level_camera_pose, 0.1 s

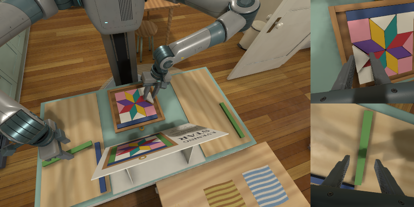R -331 647 147, 0 100 0, -46 0 89, 62. L 3 646 420, -21 98 -6, -93 -22 -29, 35. Base. Camera 701, 5 86 51, 100 -5 0
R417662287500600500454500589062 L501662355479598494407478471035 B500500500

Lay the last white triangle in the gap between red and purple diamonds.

R418664287500600501453499588034 L501663355479598494407478471000
